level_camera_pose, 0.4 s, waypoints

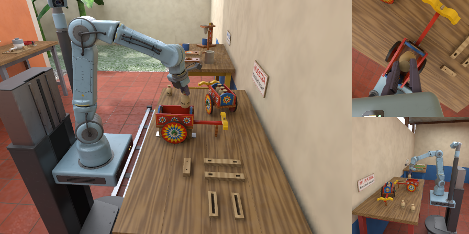R 44 398 917, 31 91 26, 65 0 -76, 21. Base. Camera 637, -1 50 87, 100 1 0
R511600479531591526565500424021 B500500500

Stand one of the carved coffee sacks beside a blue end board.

R511611480530592526565501424001
